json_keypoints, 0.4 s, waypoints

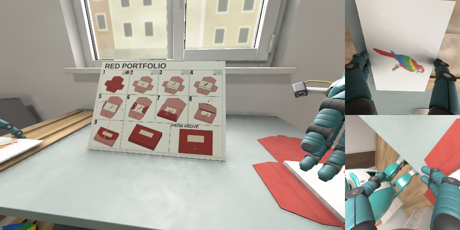R 341 -210 850, -30 62 -73, 31 -66 -68, 80, tips 0 -49 146, 12 48 147, -12 48 147. L 483 527 757, 0 0 -100, 99 -13 0, 126, tips 0 77 145, 12 -77 145, -12 -77 145. Base. Head 0 20. Camera 191 0 968, 94 0 -34, 0 -100 0
{"right": {"points": [376.6, -283.7, 937.3, 325.6, -176.6, 883.9, 356.4, -243.1, 815.5], "thumb": [0.0, -49.2, 145.6], "index": [11.5, 47.8, 146.8], "middle": [-11.5, 48.3, 146.9]}, "left": {"points": [482.7, 527.7, 876.7, 555.5, 517.5, 756.9, 410.7, 537.0, 756.4], "thumb": [0.0, 76.9, 144.5], "index": [11.5, -76.7, 144.6], "middle": [-11.5, -76.6, 144.9]}, "base": [0.0, 0.0, 0.000], "head": [0.002, 0.348]}

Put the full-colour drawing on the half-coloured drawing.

{"right": {"points": [376.7, -283.6, 937.4, 325.7, -176.4, 884.1, 356.6, -243.1, 815.4], "thumb": [0.0, -49.0, 145.6], "index": [11.5, 48.2, 146.8], "middle": [-11.5, 48.7, 146.9]}, "left": {"points": [482.8, 527.6, 885.0, 552.8, 517.8, 765.0, 412.7, 536.7, 765.0], "thumb": [0.0, 67.0, 147.9], "index": [11.5, -70.3, 147.6], "middle": [-11.5, -68.3, 147.8]}, "base": [0.0, -0.1, 0.000]}
